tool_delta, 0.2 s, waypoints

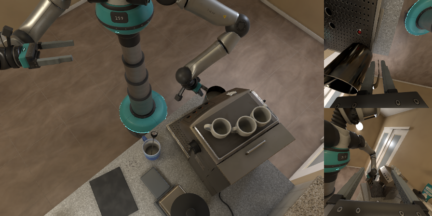R -301 634 500, 98 7 19, 20 -33 -92, 80. L 161 1053 574, 37 91 16, -76 20 62, 17. Camera 1165, -1 90 43, 100 1 0

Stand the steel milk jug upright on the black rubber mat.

R500500500 L500501513500500500500
